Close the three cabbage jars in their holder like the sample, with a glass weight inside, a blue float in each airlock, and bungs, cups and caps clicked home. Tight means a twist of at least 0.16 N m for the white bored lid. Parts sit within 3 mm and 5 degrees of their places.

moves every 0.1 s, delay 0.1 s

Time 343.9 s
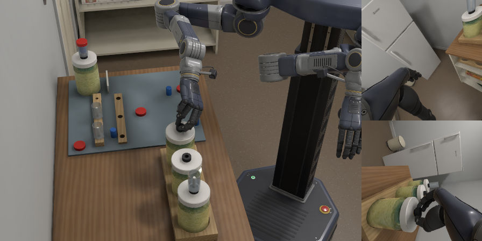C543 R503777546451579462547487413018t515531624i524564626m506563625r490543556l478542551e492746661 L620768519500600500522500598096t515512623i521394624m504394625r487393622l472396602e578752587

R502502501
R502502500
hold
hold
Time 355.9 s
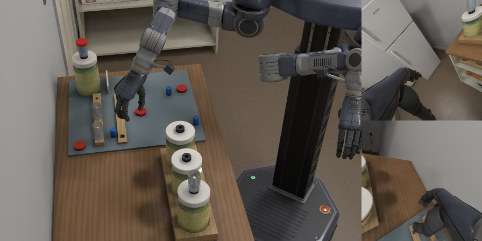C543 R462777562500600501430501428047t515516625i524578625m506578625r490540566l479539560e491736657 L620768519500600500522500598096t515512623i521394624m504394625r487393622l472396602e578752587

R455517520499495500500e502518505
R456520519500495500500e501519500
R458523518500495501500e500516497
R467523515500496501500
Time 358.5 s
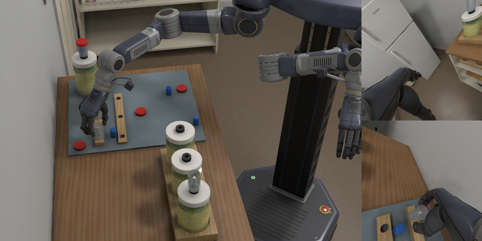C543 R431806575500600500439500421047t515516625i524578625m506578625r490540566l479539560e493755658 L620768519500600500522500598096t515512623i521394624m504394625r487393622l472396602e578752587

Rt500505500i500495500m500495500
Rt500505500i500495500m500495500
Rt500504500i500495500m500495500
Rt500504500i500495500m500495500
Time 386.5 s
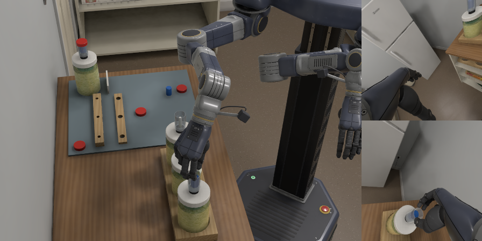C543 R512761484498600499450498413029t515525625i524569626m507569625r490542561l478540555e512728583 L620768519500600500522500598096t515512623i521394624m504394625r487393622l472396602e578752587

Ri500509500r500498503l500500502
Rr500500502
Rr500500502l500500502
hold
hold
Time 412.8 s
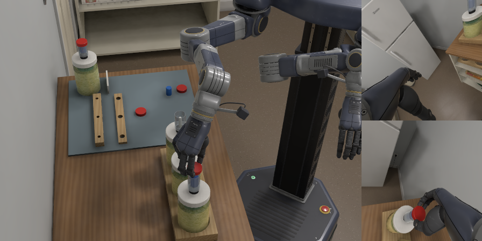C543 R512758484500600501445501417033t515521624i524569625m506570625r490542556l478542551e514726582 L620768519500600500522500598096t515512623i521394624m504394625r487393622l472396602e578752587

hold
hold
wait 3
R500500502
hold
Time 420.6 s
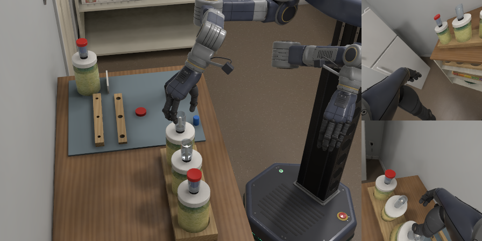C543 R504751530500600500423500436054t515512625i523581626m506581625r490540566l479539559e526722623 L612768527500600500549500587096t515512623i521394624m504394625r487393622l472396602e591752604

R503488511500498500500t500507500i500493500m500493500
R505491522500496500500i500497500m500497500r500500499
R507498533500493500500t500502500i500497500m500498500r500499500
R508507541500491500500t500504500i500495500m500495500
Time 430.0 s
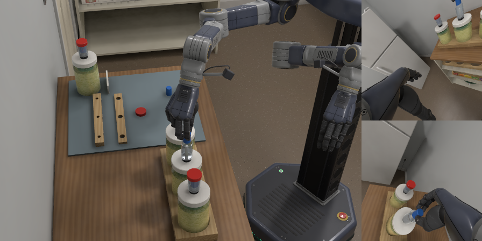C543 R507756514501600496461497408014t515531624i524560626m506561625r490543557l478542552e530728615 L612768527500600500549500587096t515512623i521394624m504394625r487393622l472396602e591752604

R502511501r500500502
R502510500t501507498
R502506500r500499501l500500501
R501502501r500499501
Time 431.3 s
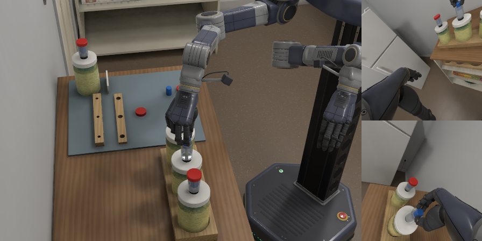C543 R507761515502600495461496408018t515530625i525562626m506562625r490541560l478541554e528732616 L612768527500600500549500587096t515512623i521394624m504394625r487393622l472396602e591752604

Rt500493499i499509499m500508500r500500502l500500502
Rt500495499m500505500r500500503
Ri500505499m500503500r500501503
Ri500501500r500500502l500500502
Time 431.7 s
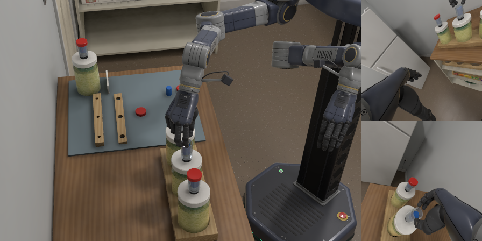C543 R507761515502600495461496408032t515523624i524570626m507570625r490541562l478541556e528732616 L612768527500600500549500587096t515512623i521394624m504394625r487393622l472396602e591752604

Rr500500502
hold
R501498501r500500502l500500501
R501492504r500499501
R501484509500499500500r500499501
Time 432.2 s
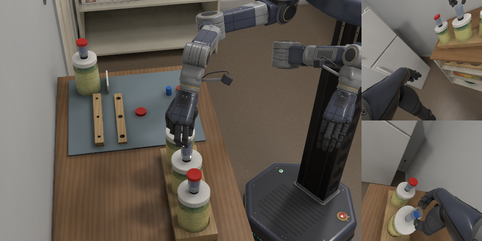C543 R507761515502600495461496408033t515523624i524571626m507570625r490541565l478541558e528732616 L612768527500600500549500587096t515512623i521394624m504394625r487393622l472396602e591752604

R499482521r500499501l501499502e491492517
R497485533500499500500e485495530
R495492544500499500500l501499500e481501540
R495497550501498500500l500499500e482507544
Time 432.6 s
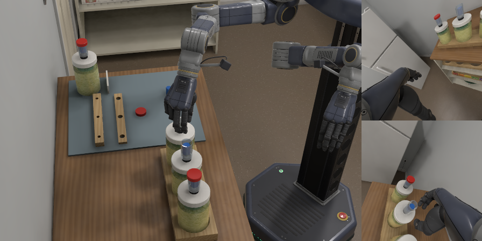C543 R506754525501600495463496407033t515523624i524571626m507570625r490540566l479540560e524729624 L612768527500600500549500587096t515512623i521394624m504394625r487393622l472396602e591752604

R494502551e485509546
R495507551501498500500e488510545
R495509551501498500500e492513547
R495511550e495516545
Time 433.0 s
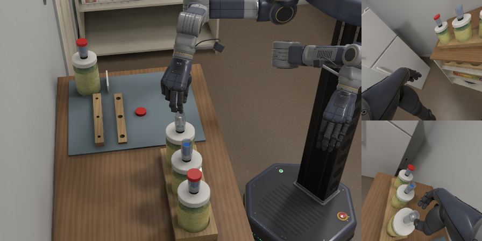C543 R503756548501600495465496406033t515523624i524571626m507570625r490540566l478539560e517732645 L612768527500600500549500587096t515512623i521394624m504394625r487393622l472396602e591752604

R495513550501498499500e498515544
R495513549
R495515549502498500500
R496515548
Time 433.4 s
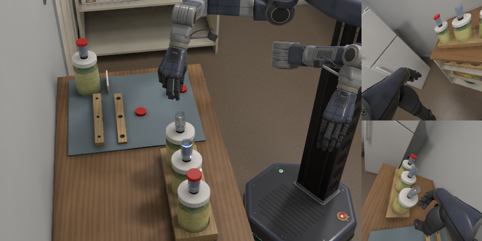C543 R500762570501600496467497406033t515523624i524571626m507570625r490540566l478539560e517739666 L612768527500600500549500587096t515512623i521394624m504394625r487393622l472396602e591752604

R496517548501498500500
R495517548501498500500e515518539
R495518547e517515536
R496520547501499500500e520518534
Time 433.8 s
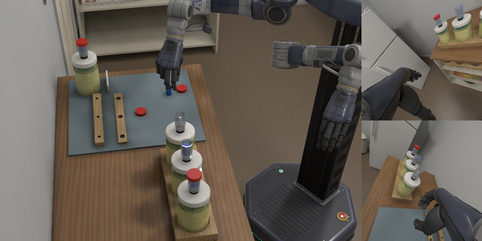C543 R497769591501600497469498405033t515523624i524571626m507570625r490540566l478539560e522748684 L612768527500600500549500587096t515512623i521394624m504394625r487393622l472396602e591752604

R496521546501498500500e522520531
R496522545501498500500e524519529
R495523545502499500500
R495524545502499500500
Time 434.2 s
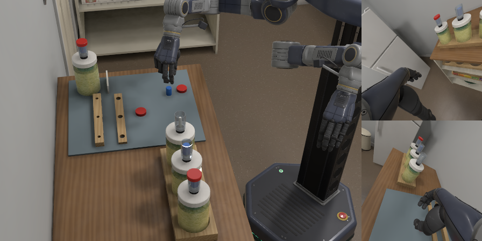C543 R495779612501600498471499404033t515523624i524571626m507570625r490540566l478539560e532757699 L612768527500600500549500587096t515512623i521394624m504394625r487393622l472396602e591752604

R496527543501498500500
R497529541
R497531537501499501500e525517514
R497532531501499501500e522515510
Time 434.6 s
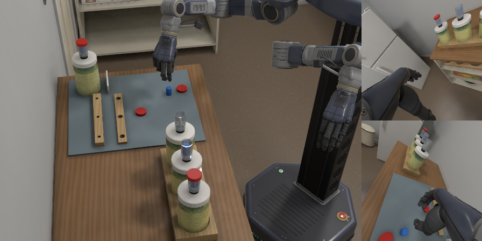C543 R492792631500600499473499404033t515523624i524571626m507570625r490540566l478539560e545767708 L612768527500600500549500587096t515512623i521394624m504394625r487393622l472396602e591752604

R498530521e516514504
R500526511
R501518504
R501510501
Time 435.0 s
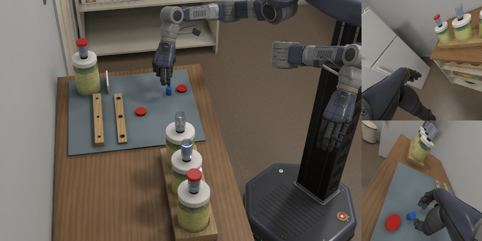C543 R491805639500600500474500403033t515523624i524571626m507570625r490540566l478539560e553773711 L612768527500600500549500587096t515512623i521394624m504394625r487393622l472396602e591752604

R501504500
hold
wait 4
R502499499
hold
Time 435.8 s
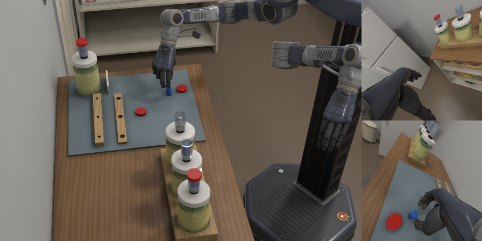C543 R491807639500600500474500403033t515523624i524571626m507570625r490540566l478539560e554775711 L612768527500600500549500587096t515512623i521394624m504394625r487393622l472396602e591752604

hold
hold
R501504499
R501508499
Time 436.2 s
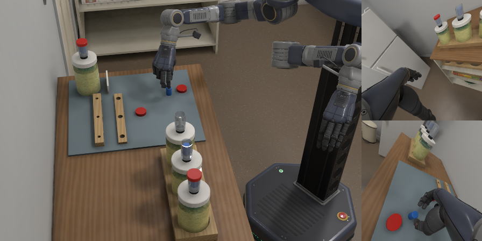C543 R491807639500600500474500403033t515523624i524571626m507570625r490540566l478539560e554775711 L612768527500600500549500587096t515512623i521394624m504394625r487393622l472396602e591752604

R501510499
R501511500
R502509500
R502506500
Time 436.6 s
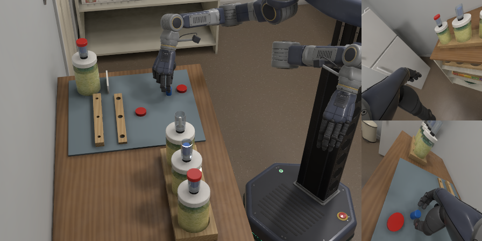C543 R491812638500600500474500403033t515523624i524571626m507570625r490540566l478539560e555777710 L612768527500600500549500587096t515512623i521394624m504394625r487393622l472396602e591752604

R501503500
hold
hold
hold
R502500501t500504500i500494500m500495500
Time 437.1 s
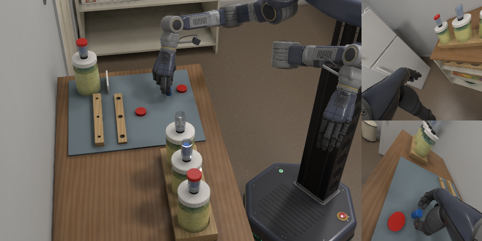C543 R491813638500600500474500403033t515523624i524571626m507570625r490540566l478539560e555778709 L612768527500600500549500587096t515512623i521394624m504394625r487393622l472396602e591752604

R502501501
Ri500494499m500495500
Rt500503500i500494499m500495500
Rt500503500i500495500m500495500
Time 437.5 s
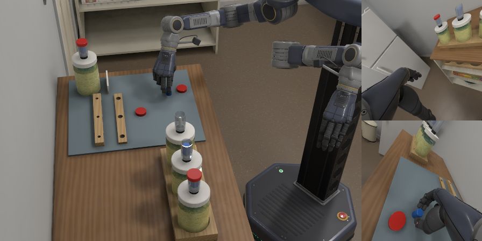C543 R491814639500600500474500403023t515526624i524564625m507565625r490540566l478539560e556778709 L612768527500600500549500587096t515512623i521394624m504394625r487393622l472396602e591752604

Rt500503500m500495500
Rt500503500i500496500m500495500
Rt500499500i500499500m500495500
Rt500502500i500499500m500499500
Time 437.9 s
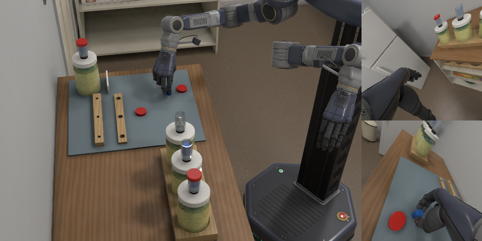C543 R491814639500600500474500403017t515528624i524560626m507559626r490540566l478539560e556778709 L612768527500600500549500587096t515512623i521394624m504394625r487393622l472396602e591752604

R501498500t500507498i499498499m500499498r500500498l500501499
R502493498t501510498i499496499m499498498r500500497l501500497
R502486495t500507499i499497499l501501497e493491501
R503478487t500507499i499496499r500500497e487487500
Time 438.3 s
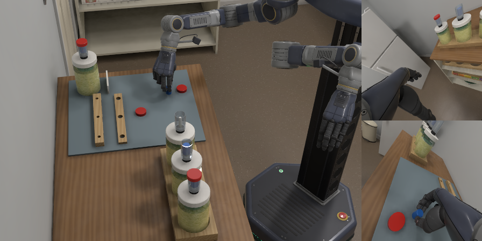C543 R492812638500600500474500403015t515530624i524560626m506559625r490540564l479539558e555778709 L612768527500600500549500587096t515512623i521394624m504394625r487393622l472396602e591752604

R504472479r500500497l500500498
R504467470t501508498i499494498m500495499r500500497l500500498
R505464463r500500497l500500498
R506464459t501509498r500500497l501501498e469478484
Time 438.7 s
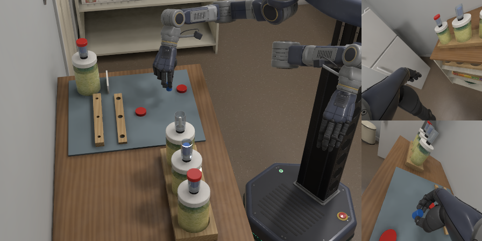C543 R492799627500600500474500403015t515530624i523560625m506559625r490540561l479540555e548772708 L612768527500600500549500587096t515512623i521394624m504394625r487393622l472396602e591752604

R506465458l500501498e469476481
R507466458r500501498l500501498e469476476
R507467457t500510497l500501498e470477472
R507468456r499501499e472476470
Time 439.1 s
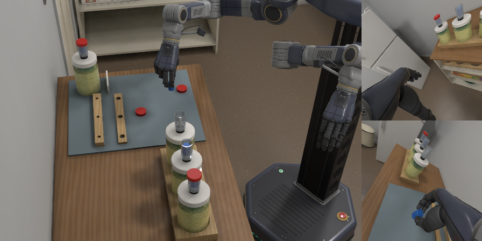C543 R495784609500600501474501403015t515530624i523560625m506559625r491541558l479541552e534762700 L612768527500600500549500587096t515512623i521394624m504394625r487393622l472396602e591752604

R507469455r499501499l500501499e474474466
R507470455i499494498e477474464
R507471455t500510497r500501499
R507471454m500495497r500502499
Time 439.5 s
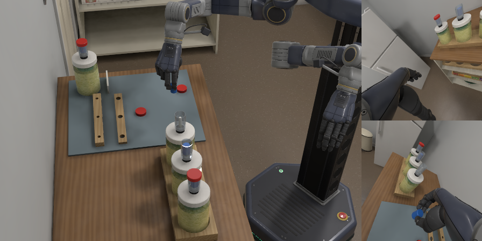C543 R497771589500600500474500403014t515530624i523559625m506559626r490542557l478542551e523750685 L612768527500600500549500587096t515512623i521394624m504394625r487393622l472396602e591752604

R506472454
R507473453t500511497
R507475452m500495498e495475455
R507477452
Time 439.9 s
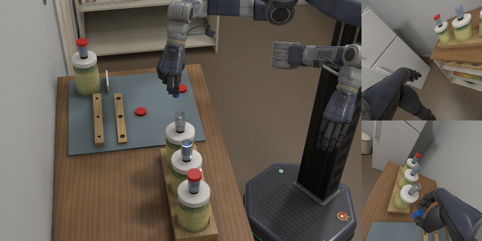C543 R499759568500600500474500403014t515530624i523559625m506559625r490543556l478542551e517740666 L612768527500600500549500587096t515512623i521394624m504394625r487393622l472396602e591752604

R507480454
R507487460
R506494468
R504501480
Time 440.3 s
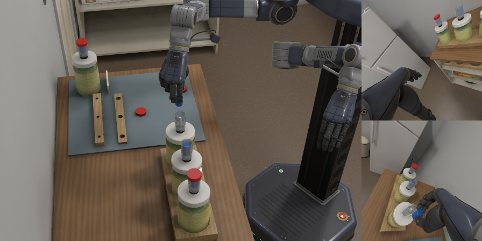C543 R502752549500600501474501403014t515530624i523559625m506559625r490543556l478542551e517732647 L612768527500600500549500587096t515512623i521394624m504394625r487393622l472396602e591752604

R502505491
R501504498
R502502500
hold
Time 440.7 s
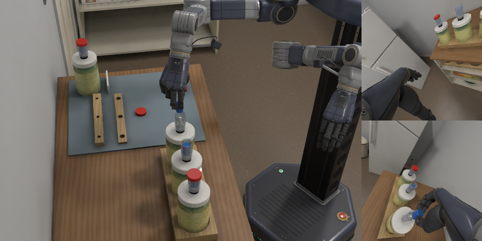C543 R502754545500600500474500403014t515530624i523559625m506559625r490543556l478542551e518732641 L612768527500600500549500587096t515512623i521394624m504394625r487393622l472396602e591752604

hold
hold
R502503500498500499500t501510498
R502507500496500498500t501509498i500495499m500496499e498507505
R502509500496500498500t501508498
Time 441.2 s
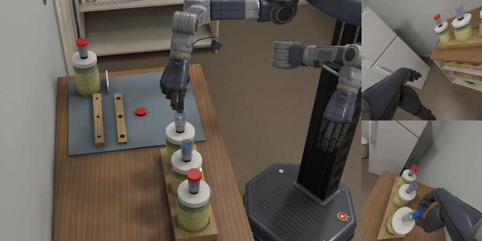C543 R502755545501600499474499403014t515530624i523559625m506559625r490543556l478542551e518733642 L612768527500600500549500587096t515512623i521394624m504394625r487393622l472396602e591752604

R502510500t501507498i499496499
R502511500m500496498r500500501l500499501
R501509500r500499501
R501506500t500506499r500499501
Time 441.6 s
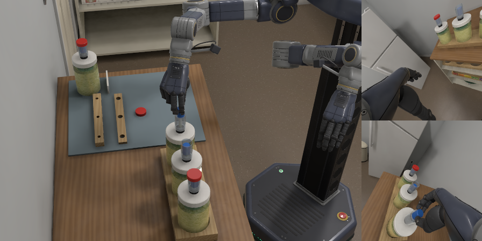C543 R503759545502600495474496404014t515530624i524559626m506559626r490543556l478542551e517737644 L612768527500600500549500587096t515512623i521394624m504394625r487393622l472396602e591752604

R502502500m500497499l501500501
R502500501i500497499r500500501
hold
hold
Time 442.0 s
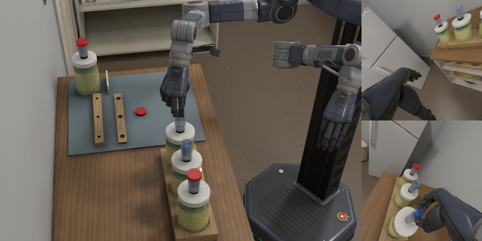C543 R503761545502600495474496404015t515529624i524559625m506559625r490542557l478541552e517738645 L612768527500600500549500587096t515512623i521394624m504394625r487393622l472396602e591752604

hold
Rt500503499i499499499m500499499
Rt500499500i499500500m500499500
Rt500498500i500501500m500501500
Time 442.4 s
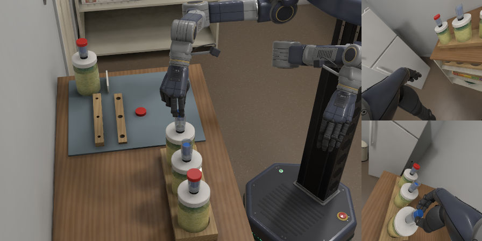C543 R503761545502600496474496404016t515529624i524559625m506559625r490542558l479541553e517738645 L612768527500600500549500587096t515512623i521394624m504394625r487393622l472396602e591752604

Rt500497500i500503500m500503500
Rt500497500i500504500m500505500
Rt500493500i500510500m500510500r500499502l500499501
Rt500486500i500517500m500517500r500500503l500500503
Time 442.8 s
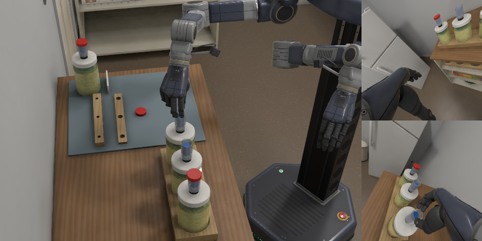C543 R503761545502600496474496404023t515525624i524563625m506563626r490542558l479541553e517738645 L612768527500600500549500587096t515512623i521394624m504394625r487393622l472396602e591752604

Ri500516500m500516500r500501504l500498505
Rt500493500r500500503
Rl501499503
Rr500500502
